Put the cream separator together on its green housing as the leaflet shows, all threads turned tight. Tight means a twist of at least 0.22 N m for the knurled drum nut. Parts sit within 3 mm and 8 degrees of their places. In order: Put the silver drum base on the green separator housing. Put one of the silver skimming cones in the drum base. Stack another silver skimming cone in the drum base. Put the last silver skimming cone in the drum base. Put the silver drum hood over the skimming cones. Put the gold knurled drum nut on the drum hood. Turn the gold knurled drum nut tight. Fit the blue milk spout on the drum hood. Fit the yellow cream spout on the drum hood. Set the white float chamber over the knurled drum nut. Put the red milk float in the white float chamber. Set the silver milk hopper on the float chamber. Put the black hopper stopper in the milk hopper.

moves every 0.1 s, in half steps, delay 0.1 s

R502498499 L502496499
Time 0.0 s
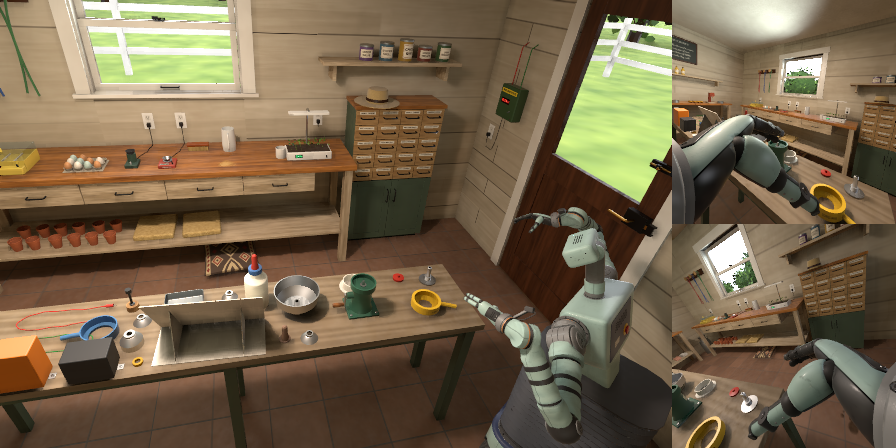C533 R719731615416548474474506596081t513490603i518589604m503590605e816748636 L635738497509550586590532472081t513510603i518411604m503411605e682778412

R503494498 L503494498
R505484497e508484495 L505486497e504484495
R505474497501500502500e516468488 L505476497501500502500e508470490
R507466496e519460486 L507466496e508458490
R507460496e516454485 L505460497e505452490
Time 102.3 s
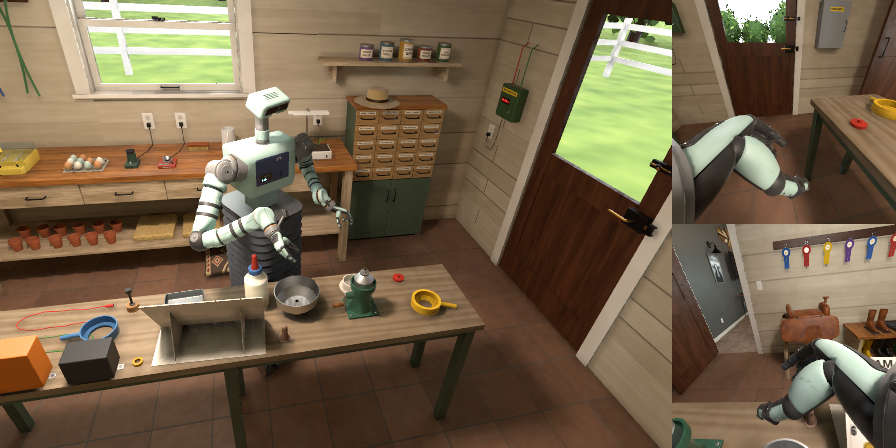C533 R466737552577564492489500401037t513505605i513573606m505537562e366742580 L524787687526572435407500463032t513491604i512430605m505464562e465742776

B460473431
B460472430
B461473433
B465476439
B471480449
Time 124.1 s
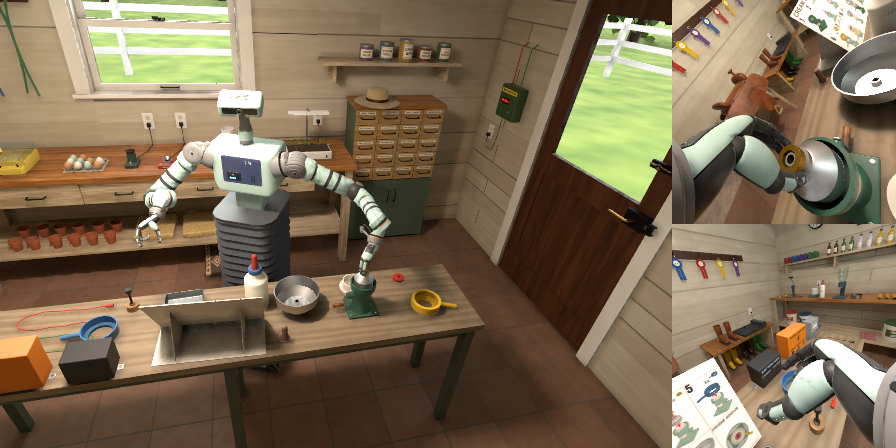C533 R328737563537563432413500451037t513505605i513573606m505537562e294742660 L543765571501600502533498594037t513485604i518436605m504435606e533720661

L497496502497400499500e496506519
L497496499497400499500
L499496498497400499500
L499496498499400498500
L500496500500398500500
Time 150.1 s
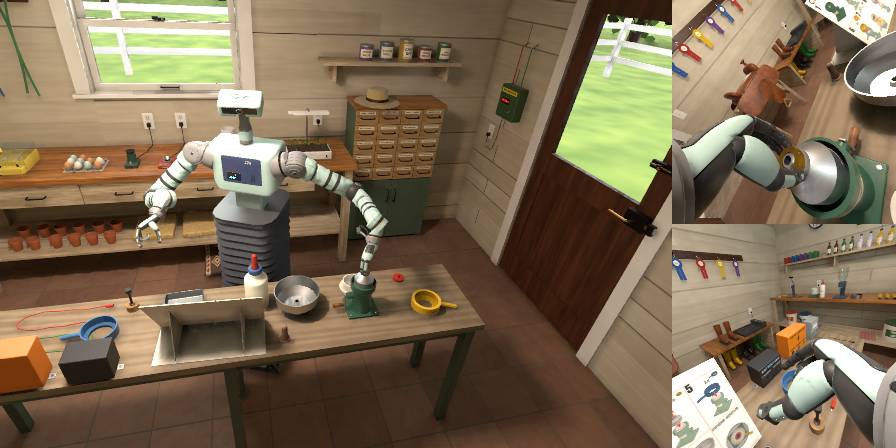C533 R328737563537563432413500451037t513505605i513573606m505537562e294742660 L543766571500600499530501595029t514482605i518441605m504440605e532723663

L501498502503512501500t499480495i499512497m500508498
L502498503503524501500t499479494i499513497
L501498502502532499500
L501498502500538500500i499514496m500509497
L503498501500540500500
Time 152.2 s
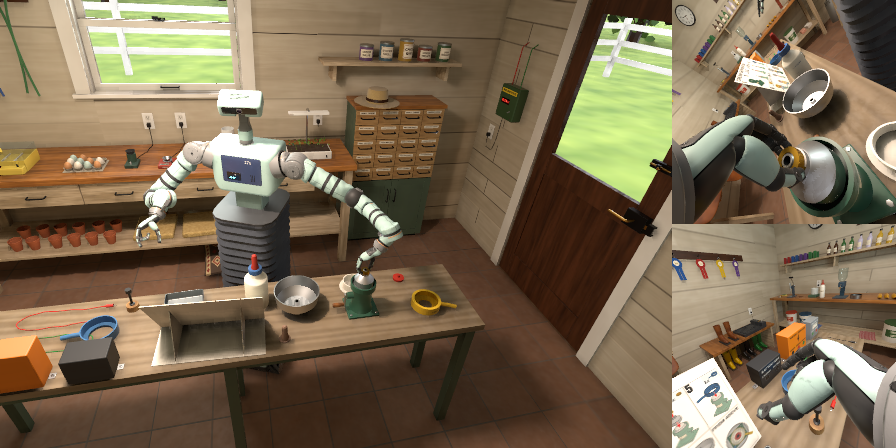C533 R328737563537563432413500451037t513505605i513573606m505537562e294742660 L543767571500600500594500534028t514481604i518440605m503441605e531719638

L499498503500532500500
L499496503502520499500t494480494i500515496
hold
hold
hold
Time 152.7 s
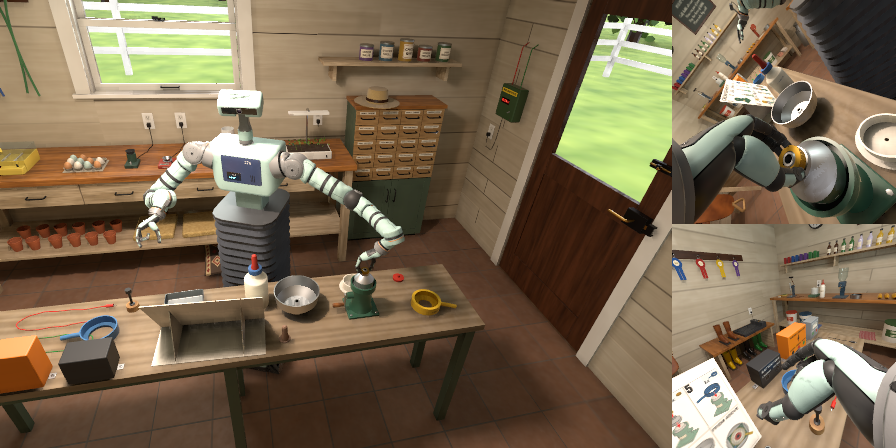C533 R328737563537563432413500451037t513505605i513573606m505537562e294742660 L543767571500600501598500517028t515481604i518440605m503441605e530718633

Lt496490498i500507499m501504499
Lt501500500i499500500m500501500
Lt500501500i500499500m500499500
Lt500501500i500499500m500498500
Lt499502500i500499500m500498500
Lt499502500i500498500m500498500
Lm500498500
hold
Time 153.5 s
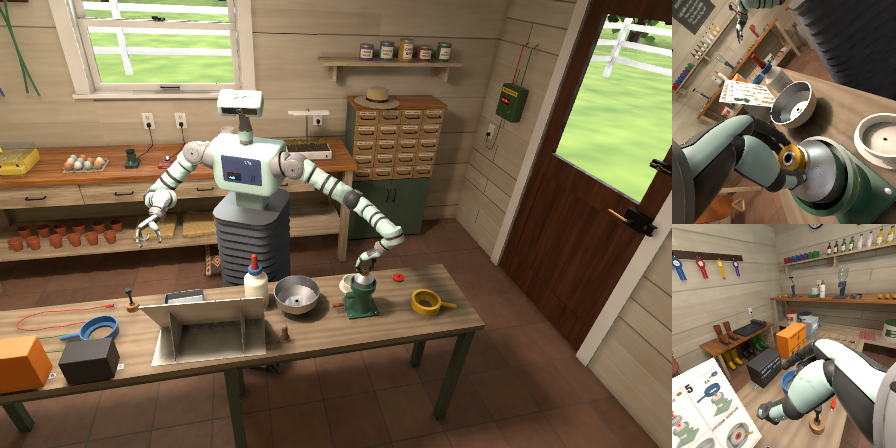C533 R328737563537563432413500451037t513505605i513573606m505537562e294742660 L543767571500600501599500517035t515484604i518436606m502437606e530717633

Lt500501500
Li500501500
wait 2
Lt499500500
hold
L498496504
hold
Lm501500500
hold
Lt499500500
Lt499502500i500498500m500498500
L497496502497500499500
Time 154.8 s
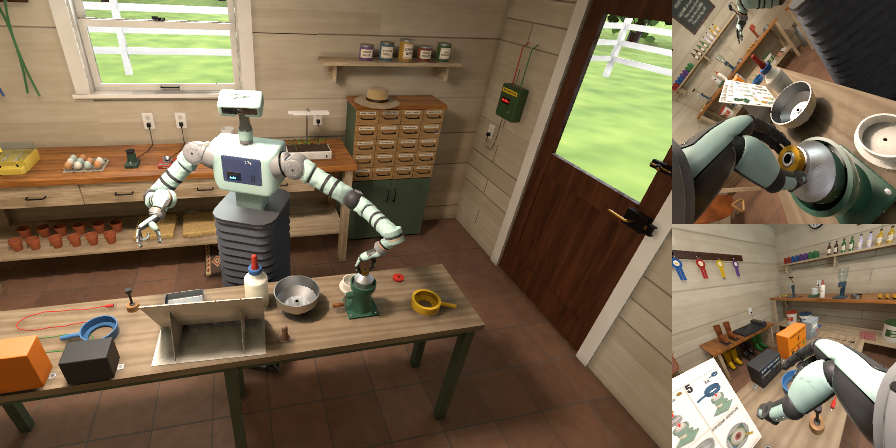C533 R328737563537563432413500451037t513505605i513573606m505537562e294742660 L543767572500600501599500517036t514485604i518436605m503436606e530717633

L497496502497498499500
L498496501498492501500
L498496501500484500500
L497498502500466500500
L498496504500448500500
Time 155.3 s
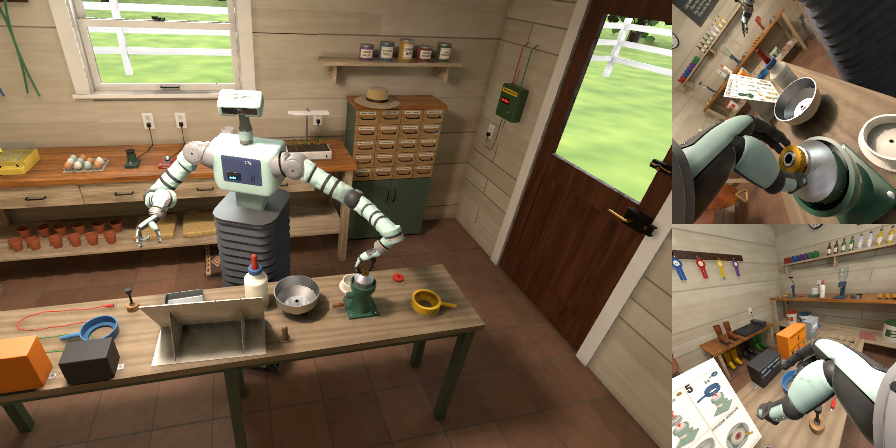C533 R328737563537563432413500451037t513505605i513573606m505537562e294742660 L543766571500600500596500527039t513486604i518435605m503434606e530718636

L499496503500440500500
L498496504498442501500
L498496504497464499500
hold
hold
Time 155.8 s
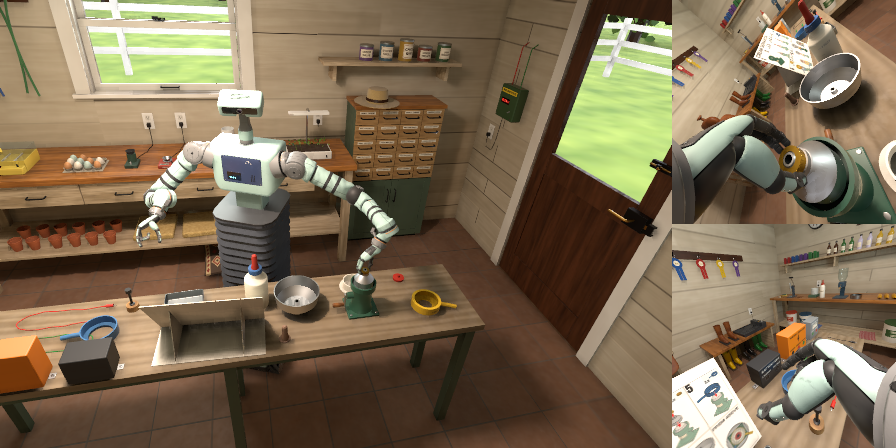C533 R328737564537563432413500451037t513505605i513573606m505537562e294742660 L543766571501600500576500565039t513486604i518435605m503434606e532721650

hold
L500496500501500502500t499495500i500505500m500506500
hold
Lt500495500i500505500m500506500
Lt500499500i500501500m500501500
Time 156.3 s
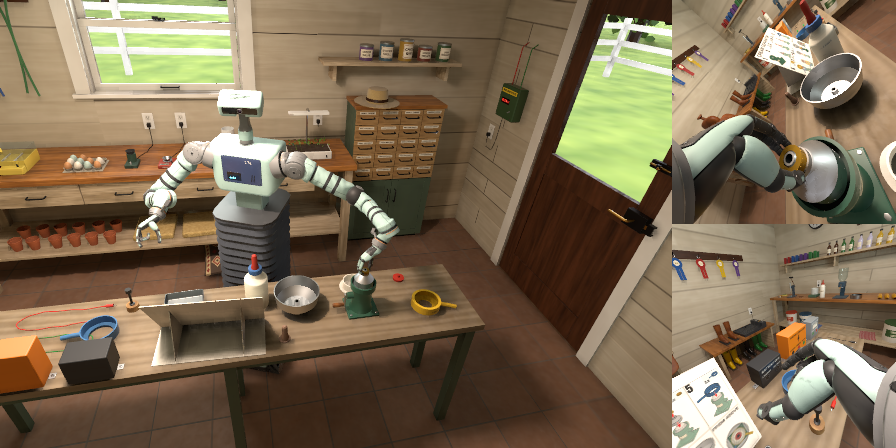C533 R328737563537563432413500451037t513505605i513573606m505537562e294742660 L543767571500600500576500565032t513483605i518438606m503439606e532721650

Lt501491498i499507498m500503498
L499498503500502500500t502482496i499512497m501506498
L499498503500510500500t502476493i499516496m501508497
L498496501500518500500
L497496502500524500500t501477493i499517496m500509498
L498496504500524500500
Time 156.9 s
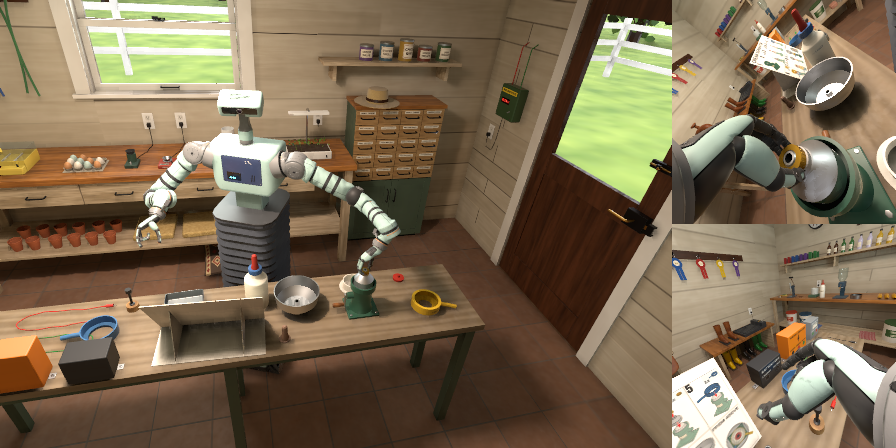C533 R328737563537563432413500451037t513505605i513573606m505537562e294742660 L543767571500600500582500558028t514481604i518439605m503441605e532720647

L498496504500516500500m501508498
Lt498477492i500517495
L498496504
Lt496477493i500516496m501507498
L498496504500502500500
L498496504499512498500
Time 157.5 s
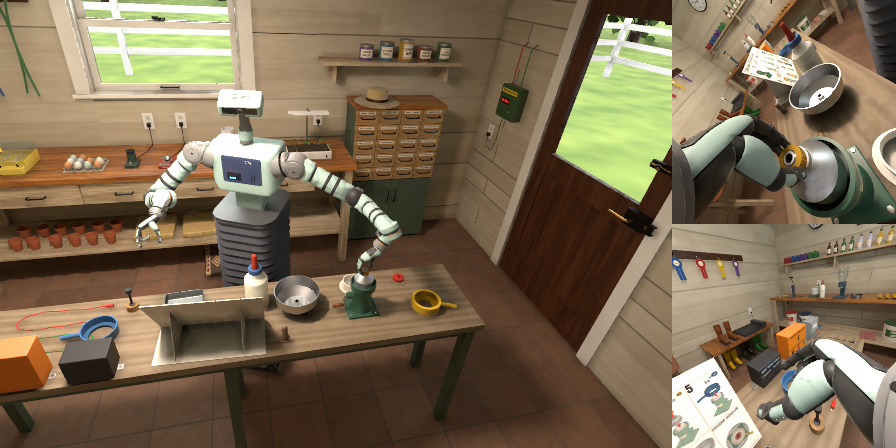C533 R328737563537563432413500451037t513505605i513573606m505537562e294742660 L543767571499600500587500550028t516481604i517440605m503441605e532720644

L497496507499524498500t495478494i501515496
L497496507500528500500t495479494m501507498
L498496504500528500500t494481494i501514496
L498496504499528498500i500513496m501506497
L498496504499528498500t493482495i500513497m501506498
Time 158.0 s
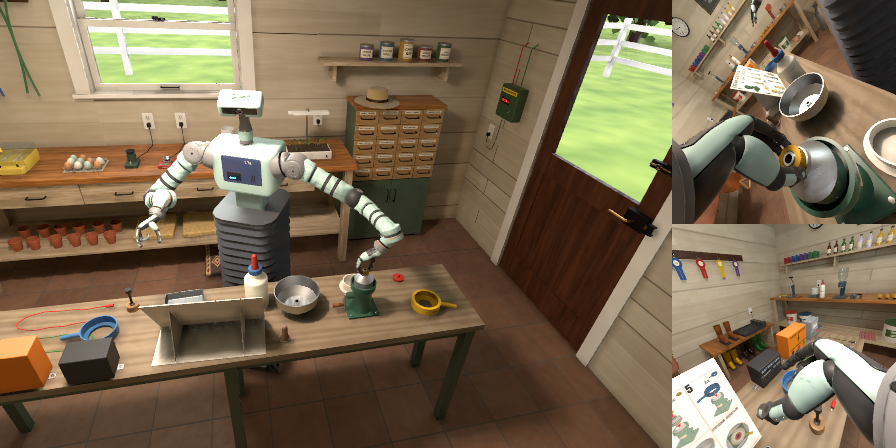C533 R328737563537563432413500451037t513505605i513573606m505537562e294742660 L543767571500600500595500530028t515481604i518440605m503441606e531719639

L499494506500518500500t495481495
Lt495478493i500516496m501506498
hold
hold
L497496507502512499500
L496496509502522499500t495480494
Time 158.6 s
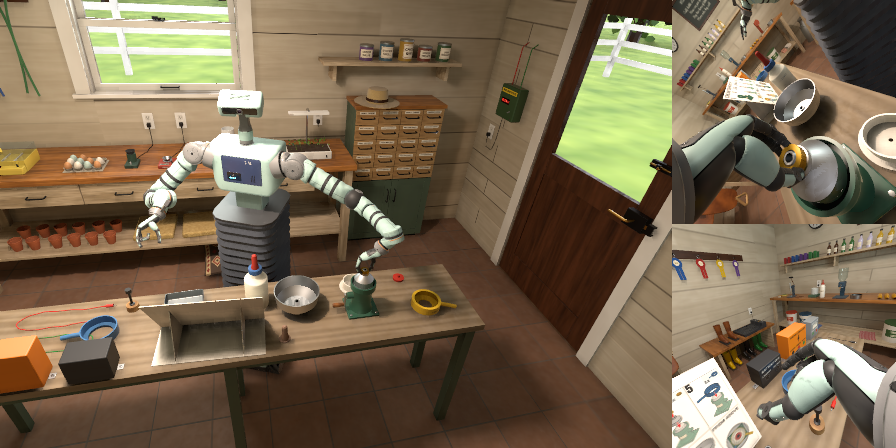C533 R328737563537563432413500451037t513505605i513573606m505537562e294742660 L543767571500600499598500521028t514481604i518439605m503442605e530718635

L498494508501524497500
L499494506499522498500i499514496
L499494506500514500500
hold
Lt494481494
